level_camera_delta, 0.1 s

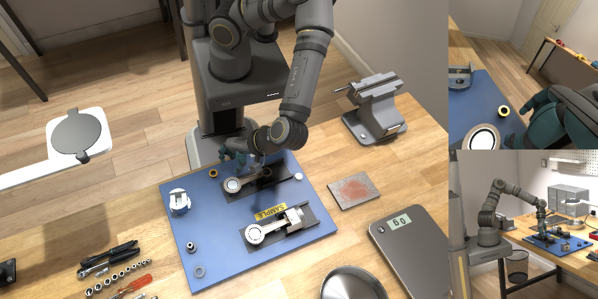R -4 687 359, -21 95 -24, -73 1 68, 22, tips 13 15 104, 13 64 106, 5 36 62. Base. Camera 766, -2 86 51, 100 3 0

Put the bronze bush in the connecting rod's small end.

R488500513489482509501t500500500i500500500m500500500 B500500500
